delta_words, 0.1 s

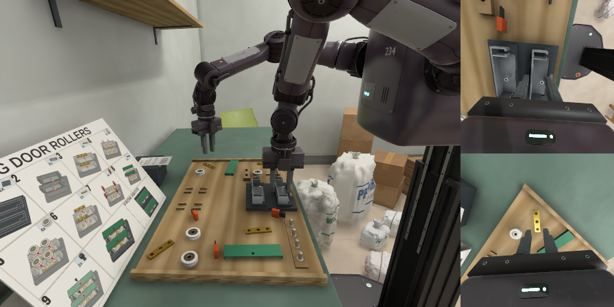R -96 318 866, 0 100 0, 74 0 67, 24. L 136 351 615, 0 100 5, 100 1 -7, 34. Base. Camera 1221, -1 36 93, 100 4 0

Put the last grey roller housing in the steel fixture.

R right 0 tipaway 0 L right 0 tipaway 0 open 7
